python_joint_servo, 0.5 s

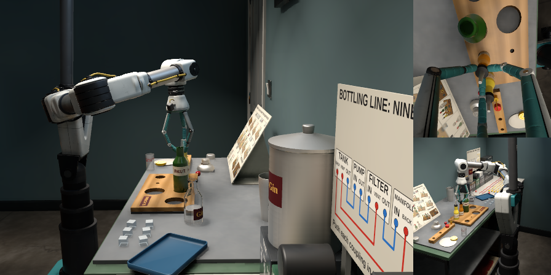R joints 111 57 -91 105 -81 97 92, 496 -222 164, 6 0 -100, -74 67 -4, 21, tips 0 -18 198, 14 10 199, -14 9 199. Torso joints 290. Base. Camera 616 -1605 481, -2 98 -19, 100 2 -2
arm.servo_j([1.937, 0.991, -1.587, 1.839, -1.413, 1.698, 1.597])
arm.gripper.move(0.021)
arm.move_thumb(0.000, -0.018, 0.198)
arm.move_index(0.014, 0.010, 0.199)
arm.move_middle(-0.014, 0.009, 0.199)
torso.move(0.290)
base.move(0.000, 0.000, 0.000)

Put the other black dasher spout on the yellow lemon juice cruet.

arm.servo_j([1.915, 0.998, -1.594, 1.851, -1.431, 1.675, 1.600])
arm.gripper.move(0.018)
arm.move_thumb(0.000, 0.007, 0.189)
arm.move_index(-0.017, -0.009, 0.183)
arm.move_middle(0.016, -0.009, 0.184)
